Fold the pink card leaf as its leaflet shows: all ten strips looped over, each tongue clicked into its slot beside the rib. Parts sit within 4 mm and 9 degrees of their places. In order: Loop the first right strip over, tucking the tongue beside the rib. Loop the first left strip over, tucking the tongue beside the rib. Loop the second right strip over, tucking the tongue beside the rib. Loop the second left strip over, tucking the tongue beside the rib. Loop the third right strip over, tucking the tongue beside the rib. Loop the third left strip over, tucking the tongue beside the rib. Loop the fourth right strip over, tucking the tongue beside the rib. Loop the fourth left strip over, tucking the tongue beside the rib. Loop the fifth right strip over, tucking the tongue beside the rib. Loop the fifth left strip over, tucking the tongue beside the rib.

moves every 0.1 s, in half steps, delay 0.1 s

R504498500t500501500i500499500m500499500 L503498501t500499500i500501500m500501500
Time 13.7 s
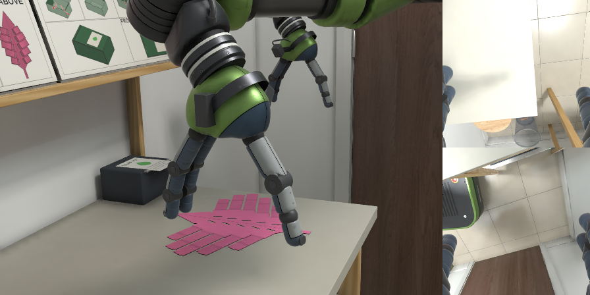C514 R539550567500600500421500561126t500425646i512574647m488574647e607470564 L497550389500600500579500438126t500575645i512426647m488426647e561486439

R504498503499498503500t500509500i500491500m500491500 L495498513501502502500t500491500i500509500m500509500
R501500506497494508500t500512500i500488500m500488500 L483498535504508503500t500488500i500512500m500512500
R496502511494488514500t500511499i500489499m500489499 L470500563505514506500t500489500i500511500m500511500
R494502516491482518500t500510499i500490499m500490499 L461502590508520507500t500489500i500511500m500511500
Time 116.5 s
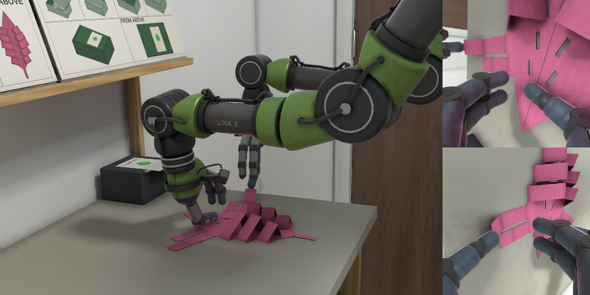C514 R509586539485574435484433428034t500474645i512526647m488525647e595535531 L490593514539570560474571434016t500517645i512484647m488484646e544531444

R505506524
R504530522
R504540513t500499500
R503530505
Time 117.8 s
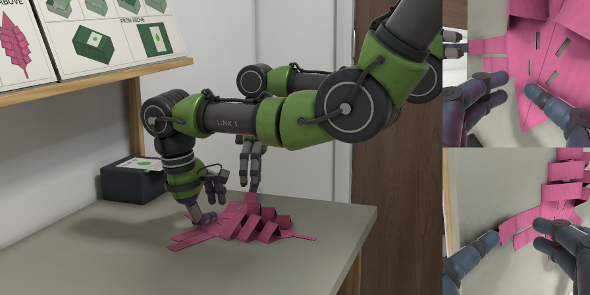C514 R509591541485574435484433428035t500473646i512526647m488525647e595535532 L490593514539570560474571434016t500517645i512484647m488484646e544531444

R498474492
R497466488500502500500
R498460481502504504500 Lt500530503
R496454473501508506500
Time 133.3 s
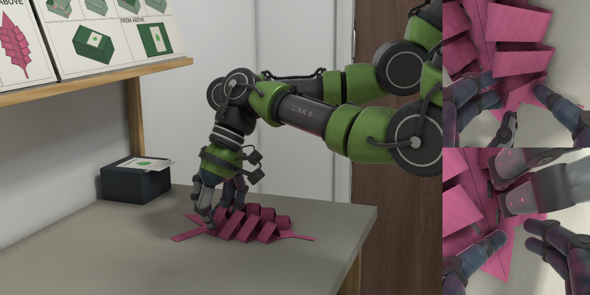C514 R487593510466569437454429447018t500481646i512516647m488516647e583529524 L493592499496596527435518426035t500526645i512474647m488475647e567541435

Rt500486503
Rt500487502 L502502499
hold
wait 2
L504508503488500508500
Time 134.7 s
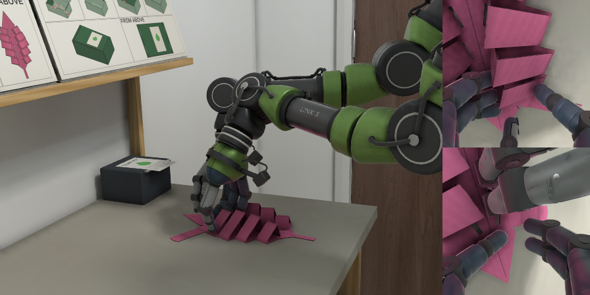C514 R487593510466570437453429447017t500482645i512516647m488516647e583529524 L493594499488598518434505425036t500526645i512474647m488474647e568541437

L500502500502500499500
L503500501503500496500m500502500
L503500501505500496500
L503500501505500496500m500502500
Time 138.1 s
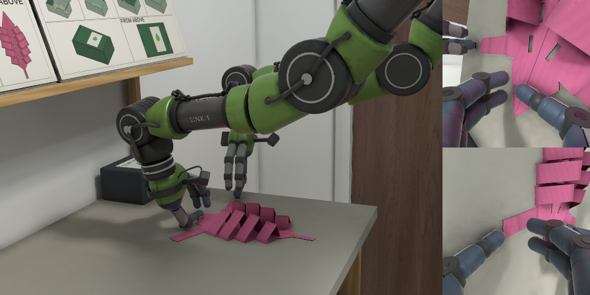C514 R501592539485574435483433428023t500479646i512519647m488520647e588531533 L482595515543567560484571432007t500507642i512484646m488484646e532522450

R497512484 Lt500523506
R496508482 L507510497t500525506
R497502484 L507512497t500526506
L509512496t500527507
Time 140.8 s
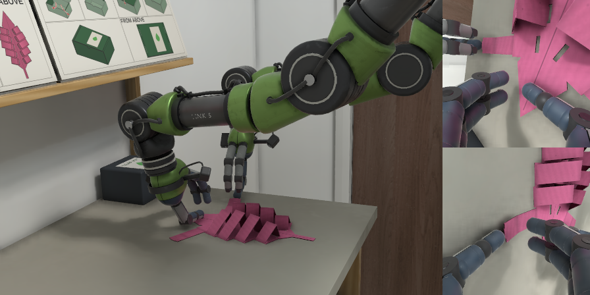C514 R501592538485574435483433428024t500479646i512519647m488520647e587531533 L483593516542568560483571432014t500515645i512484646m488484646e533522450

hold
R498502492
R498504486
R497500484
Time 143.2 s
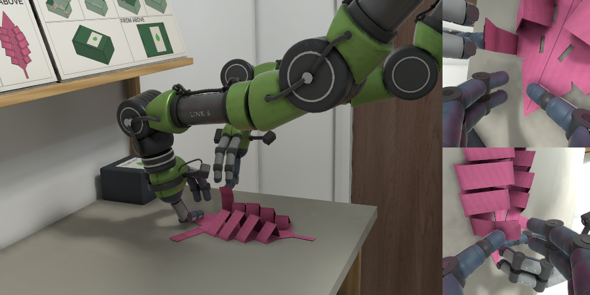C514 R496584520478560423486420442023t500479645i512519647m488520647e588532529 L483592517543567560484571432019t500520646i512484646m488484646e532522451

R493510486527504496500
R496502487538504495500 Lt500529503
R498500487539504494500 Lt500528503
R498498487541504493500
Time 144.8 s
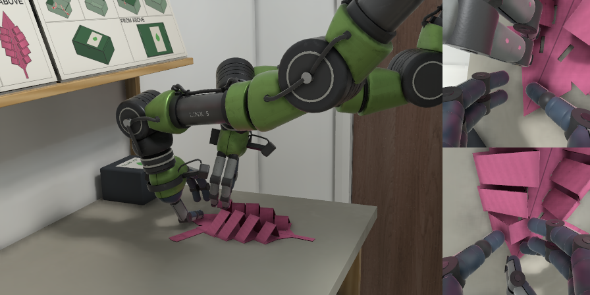C514 R495591516477596482477477405024t500479646i512520647m488520647e590534514 L482592517543567560484572432018t500519646i512484646m488484646e532521451

R502516504500500504500 Lt500522503
hold
hold
hold
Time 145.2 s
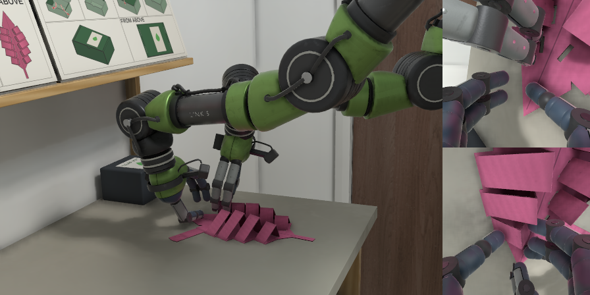C514 R495593517475595482478477405024t500479646i512520647m488520647e591534514 L482592517543567560484572432018t500519646i512484646m488484646e532521451

R500502500 Lt500521503
hold
R499502498502500499500
R497506495512500497500
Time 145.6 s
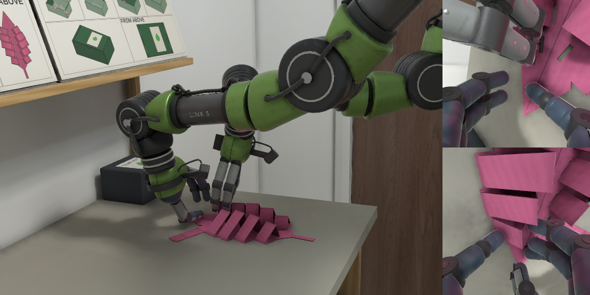C514 R495593517475595483478477405024t500479646i512520647m488520647e591534514 L482592517543567560484571432018t500519646i512484646m488484646e532521451

R497510493518500496500t500501500 Lt500520503
R497510493516500497500
R498508496
R500508500500500500500
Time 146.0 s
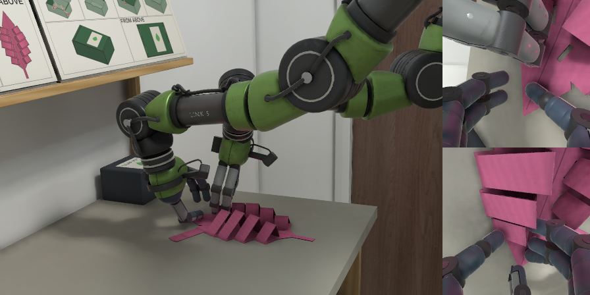C514 R495594516477597491477486404024t500479645i512520647m488520647e589533512 L482592517543567560484571432018t500519646i512484646m488484646e532521451

R501508502498500501500
R502508504 Lt500519503
R500510504496500502500
R501508502t500499500
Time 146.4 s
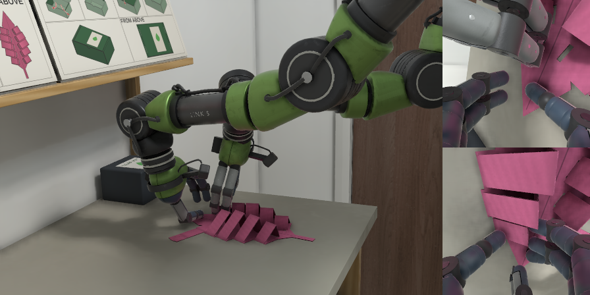C514 R495594517476597491477485404023t500480645i512521647m488520647e589533512 L482593517543567560484571432018t500518646i512484646m488484646e532521451

R499506498i500498499
R500506496496500500500i500497499 Lt500519503
R500504496t500499501
R500504496496500500500i500497499
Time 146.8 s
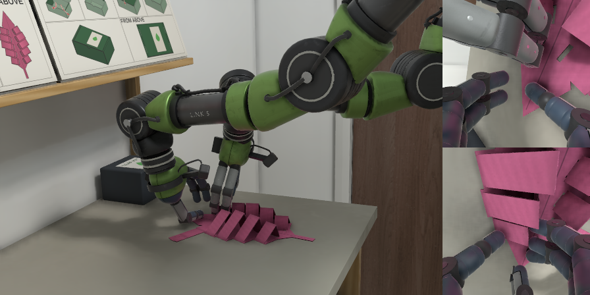C514 R495594517476596489477484404024t500479645i512521647m488520647e590534513 L482593517543567560484571432017t500518646i512484646m488484646e532521451

hold
Lt500518503
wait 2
R500498496496500500500t500499501i500501500m500502500 L502508495
R498490496492500497500 L503502496
R499482498487502495500t500499500 L498484501
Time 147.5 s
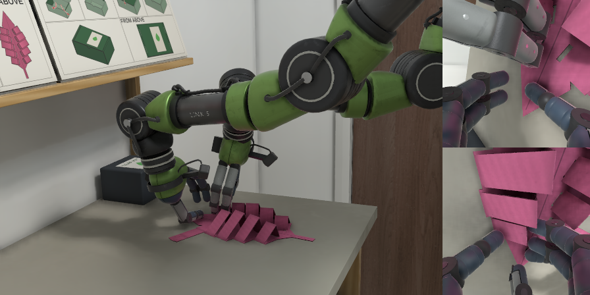C514 R494594516476596488477483404025t500478646i512520646m488520647e590534513 L482593517543567560484571432017t500518646i512484646m488484646e532521451

R498476501487506495500i500501501 L495468503498502501500
R498474501484510494500t500500499i500501500 L488464488499508503500t500514502
R499476503484512494500t500501499m500499499 L483468470499514507500t500505500i500499500m500499500
R497478504481514493500t500501500 L477478451501520511500t500491498
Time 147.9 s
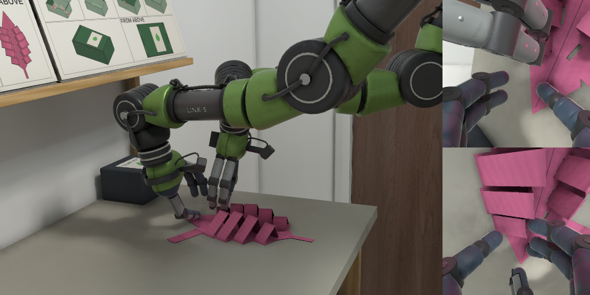C514 R494590516479596480473475407027t500477646i512521647m488522647e587532514 L480588516544568559482571432033t500534649i512484646m488484646e532522450

R493480503476516492500t500503500i500498500m500497500 L475488439502524513500t500490497i500501500m500500499
R484488503471520492500t500507498i500495499m500494499 L473496431502528514500t500480493i500508497m500508497
R478496504467520491500t500503500i500497500m500498500 L473502426502530514500t500494498i500499500m500499500
R470502501466520494500t500505499i500496499m500496499 L476506427502530514500t500494498i500501499m500501499
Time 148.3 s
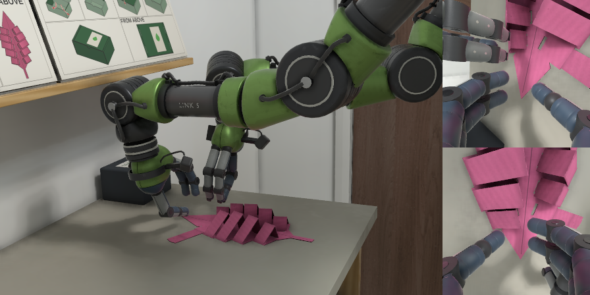C514 R492587516480593471464465414022t500480645i512519646m488519646e584530517 L476586507546570554469570436020t500522645i512485646m488485645e531522447

R465504497467520496500t500512496i500490497m500491497 L478508431504528513500t500503502i500493502m500494502
R464508495466520499500t500502500i500499500m500498500 L483512437503526512500
R467512491466518499500t500507497i500494498m500494498 L486512447505524511500m500495501
R472520493465518501500t500493503i500504502m500504502 L490514460504520509500
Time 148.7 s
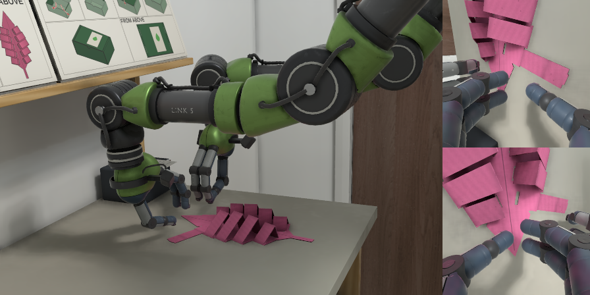C514 R485588515478585453451448430008t500488643i512513645m488513645e575523522 L471588493550573547451568445021t500520645i512481646m488482647e531524441

R480528494466518503500 L493514472503516507500
R495538504466518508500 L498514483503510505500
R508540512469516509500 L500514491
R513530514478512506500
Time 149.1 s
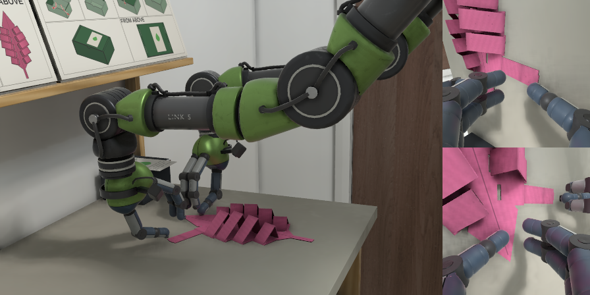C514 R482593514471575440447436445015t500483645i512516646m488515646e572521525 L470590489551574544444567451023t500520645i512481647m488480646e531524440

R510518506488506503500
R505512502t500490503
Rt500487504
Rt500485505
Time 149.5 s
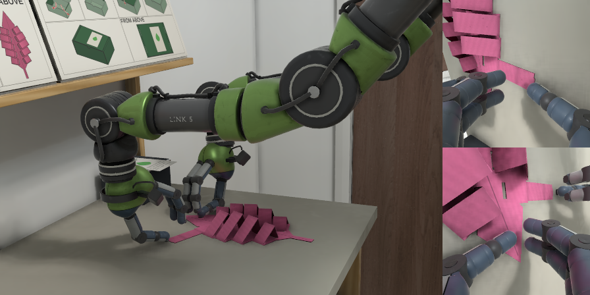C514 R483595516466568435446429455007t500492642i512516646m488516646e574522528 L470592488551574544444567452023t500520645i512480647m488480646e530524440

Rt500483506
Rt500481506
Rt500479506 L503498501
Rt500478506
Rt500476506
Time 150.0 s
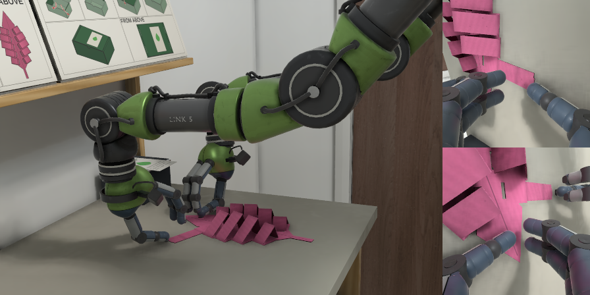C514 R482595516466567435446429455008t500490642i512516646m488516646e574522528 L470592488551574544443567452023t500520645i512480647m488480646e531524440

Rt500475506
Rt500474506
Rt500473506
Rt500472506
Rt500471506 L501502502
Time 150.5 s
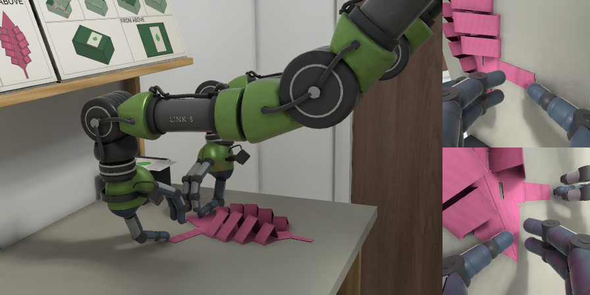C514 R482594515466567435446429455011t500488643i512516646m488516646e574522528 L470592488551574544444567452023t500520645i512480647m488480646e531524440

R506516499t500470506 L505510502
R507518497t500469506 L509512505
R506518495t500468506 L510508506
R507518492t500468506 L508500507
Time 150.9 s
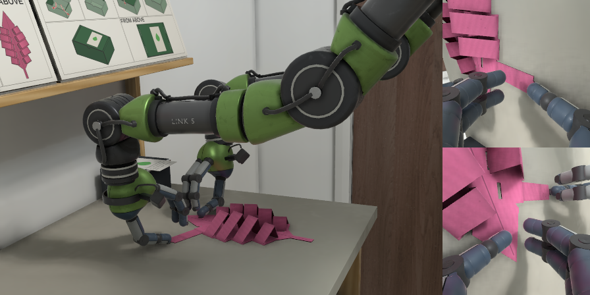C514 R482594515465567435446429455012t500486644i512516646m488516646e574522528 L471593489551574544443567452023t500520645i512480647m488480646e531525440

R506520490t500468505 Lt500501500
R506522488t500468505 L504492505
L504480505
Rt500468504 L504474503t500498500
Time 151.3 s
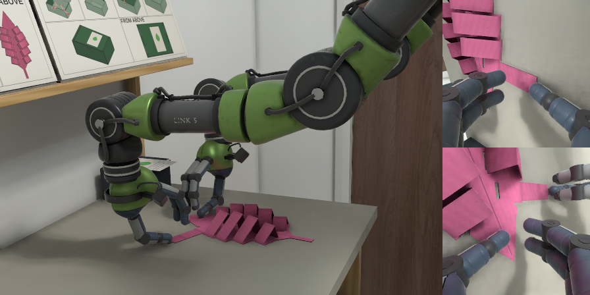C514 R482593515465568435446429454015t500484645i512516646m488516646e574522528 L472591489550575544443567452026t500524646i512480647m488480646e532525440

L502478504
L504488505t500496500
L506496508
Rt500469504 L508500507t500497500
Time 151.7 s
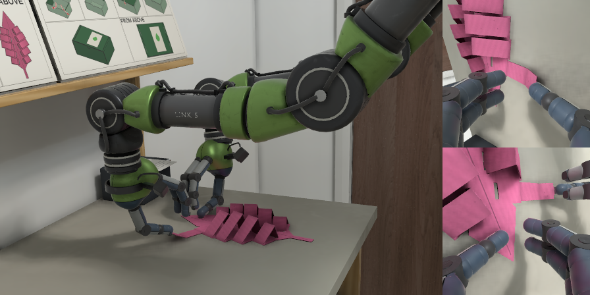C514 R481593515465568435446429454016t500483645i512516646m488516646e573522528 L472589489550574544443567452024t500521646i512480647m488480646e532526440

L505498506
L500496500
L491492491
L484502485
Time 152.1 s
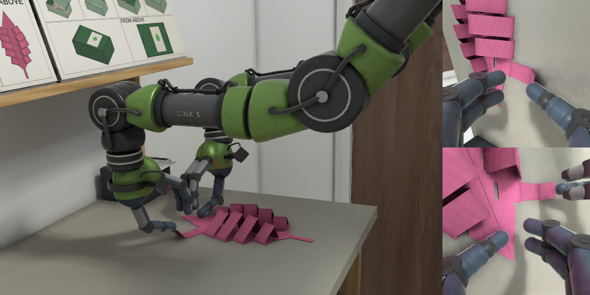C514 R481593515465568435446429454016t500483645i512516646m488516646e573522528 L473588490551574544443567452022t500519646i512480647m488480646e533526440

L484522485t500501500
L489532492
L494524496
Lt500501500
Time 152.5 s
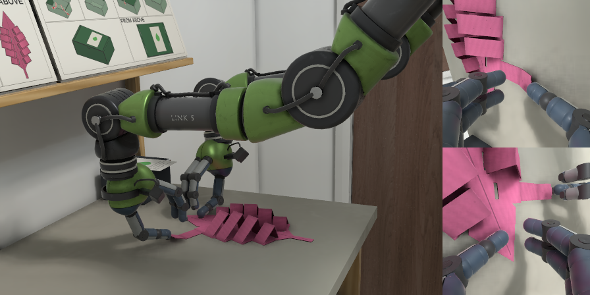C514 R481593515465568435446429454016t500483645i512516646m488516646e573522528 L471591488551574544444567452023t500520646i512480647m488480646e531525440

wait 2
R509526491
hold
L498502501
L497502499
hold
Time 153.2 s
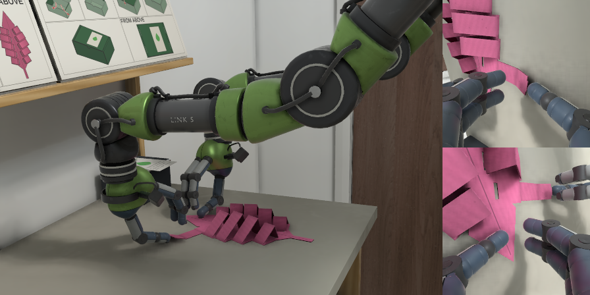C514 R481593515465568435446429454016t500483645i512516646m488516646e573522528 L470592488551574544443567452024t500521646i512480647m488480646e530524440

hold
hold
L505504506
L511506510
L511502510
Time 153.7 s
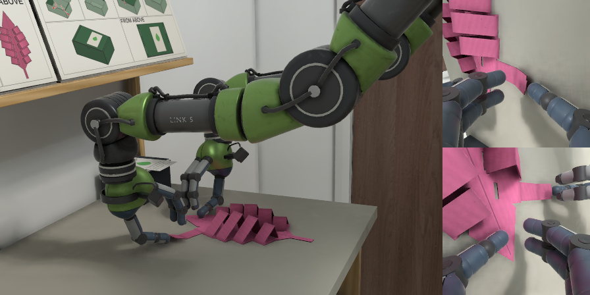C514 R481593515465568435446429454016t500483645i512516646m488516646e573522528 L470592488551574544443567452024t500521646i512480647m488480646e531525440

L508494507
L505484506
L507478505500498500500
L508474507501496502500
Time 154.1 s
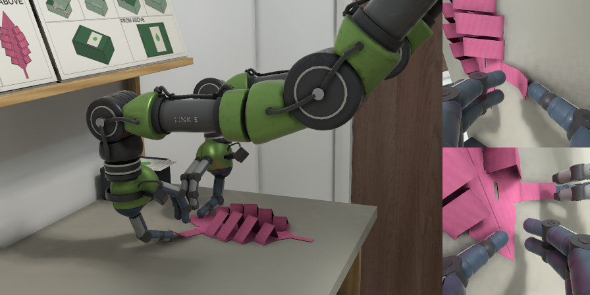C514 R481593515465568435446429454016t500483645i512516646m488516646e573522528 L472591490551574544443567452024t500521646i512480647m488480646e532526440

L513472509504494503500
L515468513508492503500
R507526492t500468504 L518466514511490504500
R507524492 L521466516512492501500
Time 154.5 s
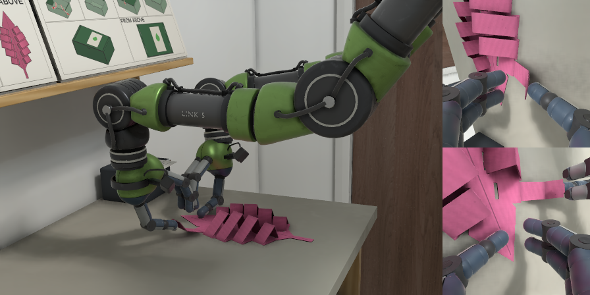C514 R481593515465568435446429454016t500483645i512516646m488516646e573522528 L474586491548574547444567451024t500521646i512480647m488480646e536528439

L525466519510494497500
R506522495 L527470525510498493500
R506522495t500469504 L528474526508502489500
R506520495 L528482526508504485500
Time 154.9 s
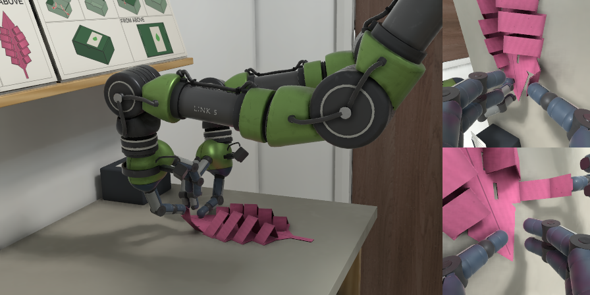C514 R481593515465568435446429454016t500482645i512516646m488516646e573521528 L478580494546571553446570453024t500521646i512480647m488480646e540531438

R506518495t500470504 L525490524508504485500
R505518497 L517504516508504485500
R505518497 L506516508507504488500
R505516497 L502524508504506489500
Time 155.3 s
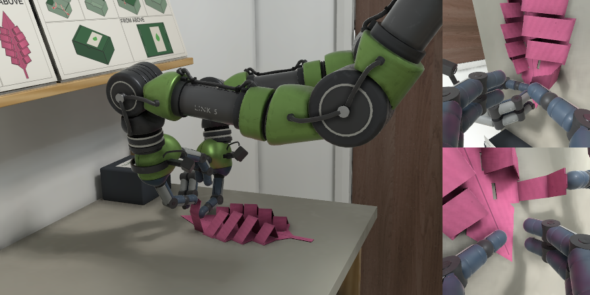C514 R481593515466568435446429455018t500481646i512516646m488516646e573521528 L483578499554563556452577458024t500521646i512480647m488480646e539530439

R505514497t500472503 L502528513
R506514499t500473503 L505532515500504496500
R506514499t500474503 L506530517500500500500
Rt500476503 L507520514492498511500
